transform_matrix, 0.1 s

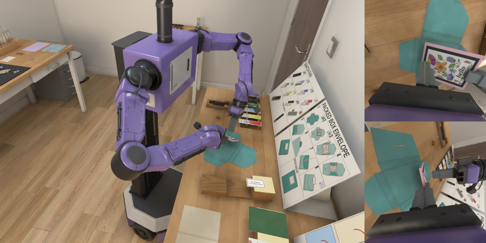R 355 -15 97, 6 81 -59, 7 59 81, 4. L 368 97 64, -4 -34 -94, -10 -94 34, 0. Base. Camera 541 -828 813, -34 71 -62, 89 45 3
right matrix: -0.996 0.070 0.055 0.355 0.086 0.585 0.806 -0.015 0.024 0.808 -0.589 0.097; gripper: 0.004
left matrix: 0.994 -0.102 -0.036 0.368 -0.108 -0.936 -0.336 0.097 0.000 0.338 -0.941 0.064; gripper: 0.000
base: 0.000 0.000 0.000

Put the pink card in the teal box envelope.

right matrix: -0.996 0.071 0.055 0.354 0.086 0.585 0.806 -0.016 0.025 0.808 -0.589 0.094; gripper: 0.005
left matrix: 0.994 -0.102 -0.036 0.368 -0.108 -0.935 -0.336 0.095 0.000 0.338 -0.941 0.063
